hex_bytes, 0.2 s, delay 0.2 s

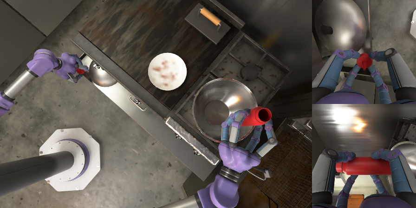R 308 724 44, 42 1 91, -65 70 30, 72, tips 0 -48 177, 45 -2 177, -3 44 177, -43 4 177. L -453 1216 356, 27 96 12, -1 13 -99, 40, tips 0 31 178, 30 0 178, 0 -28 178, -30 0 178. Camera 1888, -1 99 13, 100 1 0

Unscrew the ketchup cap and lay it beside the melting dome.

800800800800800800B6280080080080080080080080080080080080080C7FD851800800800E00800800800800800800800800800800800800
